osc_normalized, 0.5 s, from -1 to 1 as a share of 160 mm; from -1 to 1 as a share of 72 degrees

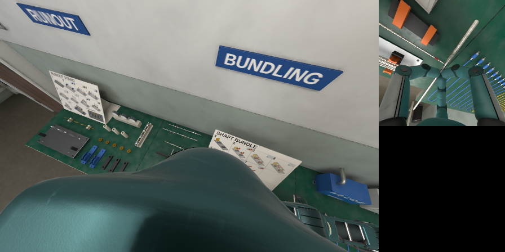R 128 -507 899, 1 -15 -99, 5 -99 15, 4, tips 0 -13 136, 7 4 137, -8 4 137. Base. Camera 92 17 1639, 46 13 -88, 27 -96 0

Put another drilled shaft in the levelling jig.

[-0.251, 0.097, -0.009, -0.032, 0.012, -0.678, 1.00, 0.000, 0.000, 0.000, 0.000, 0.000, 0.000, 0.000, 0.000, 0.000, 0.000, 0.000, 0.000]
